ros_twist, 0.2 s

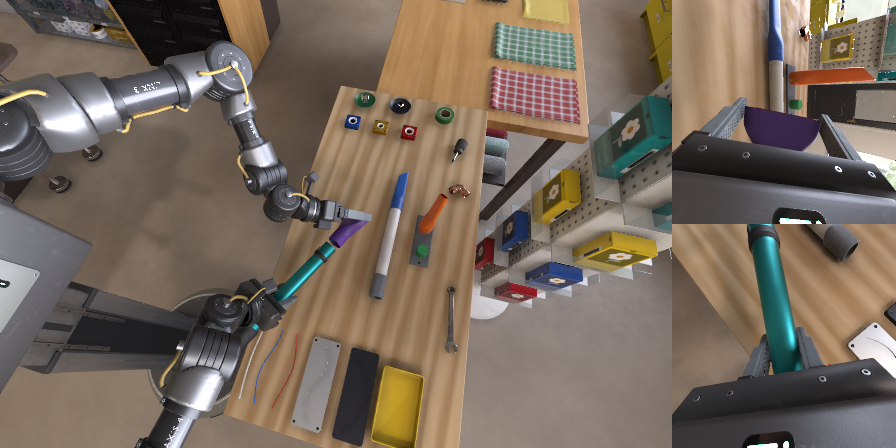R 446 217 938, 33 50 -80, 88 -48 7, 34. L 565 457 956, 81 28 -51, 58 -23 78, 99. Camera 624 105 1697, -13 39 -91, 97 26 -2

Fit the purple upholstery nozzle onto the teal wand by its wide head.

right_twist: {linear: {x: 0.000, y: 0.000, z: 0.000}, angular: {x: 0.00, y: 0.00, z: 0.00}}
right_gripper: {position: 0.000}
left_twist: {linear: {x: -0.006, y: -0.006, z: 0.001}, angular: {x: 0.00, y: 0.00, z: 0.00}}
left_gripper: {position: 0.089}
